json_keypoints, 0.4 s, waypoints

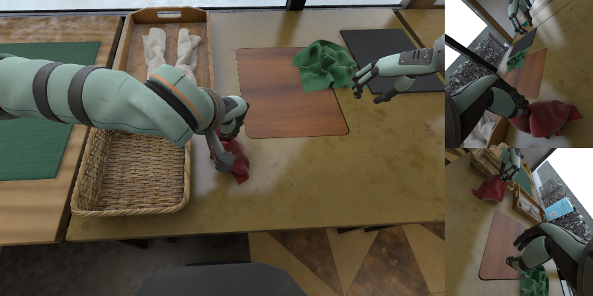R 494 -320 153, 8 -4 -100, 50 87 0, 23, tips 13 21 104, 18 57 105, 3 57 105. L 441 -42 122, 6 -5 -100, -74 66 -8, 0, tips 10 -29 105, 19 -37 104, 4 -40 105. Base. Head -3 46. Camera 206 -6 482, 48 -3 -88, -5 -100 1
{"right": {"points": [484.7, -314.6, 272.1, 483.2, -338.5, 152.5, 505.0, -300.9, 152.6], "thumb": [12.9, 21.3, 104.3], "index": [17.8, 57.3, 104.8], "middle": [3.5, 57.4, 105.3]}, "left": {"points": [433.0, -35.8, 241.7, 433.2, -35.5, 121.3, 448.0, -48.8, 123.0], "thumb": [9.8, -29.1, 104.9], "index": [18.9, -36.7, 103.6], "middle": [3.9, -40.2, 104.9]}, "base": [0.0, 0.0, 0.000], "head": [-0.052, 0.801]}

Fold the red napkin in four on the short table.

{"right": {"points": [484.5, -314.3, 272.2, 483.1, -338.2, 152.6, 504.8, -300.6, 152.8], "thumb": [12.8, 21.4, 104.3], "index": [17.9, 57.2, 104.9], "middle": [3.5, 57.8, 105.4]}, "left": {"points": [429.9, -59.9, 225.4, 430.2, -59.9, 105.0, 445.0, -73.1, 106.7], "thumb": [13.8, -46.3, 99.0], "index": [16.7, -31.0, 100.8], "middle": [3.7, -36.1, 103.0]}, "base": [0.0, 0.3, 0.000]}
